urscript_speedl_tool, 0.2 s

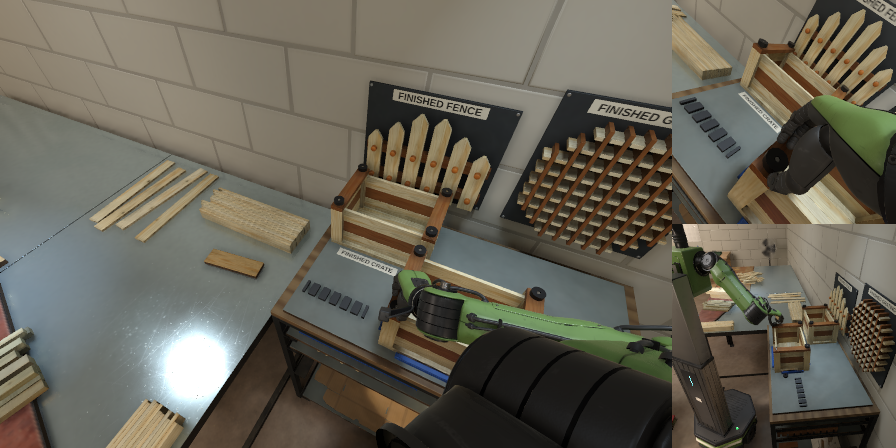R 141 644 359, -8 99 8, 10 -7 99, 42, tips 15 18 124, 23 74 125, 6 75 125, -10 40 66. Base. Head -35 47. Camera 1686, 0 73 68, 100 0 0

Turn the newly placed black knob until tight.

speedl(in_tool([0.009, -0.018, 0.000, 0.11, 0.27, -0.38]), a=5)
rq_move(146)
set_thumb([0.002, 0.005, 0.001])
set_index([0.000, 0.000, 0.000])
set_middle([0.000, 0.000, 0.000])
set_ring([0.000, 0.000, 0.000])
set_base([0.000, 0.000, 0.00])
set_head([0.00, 0.00])
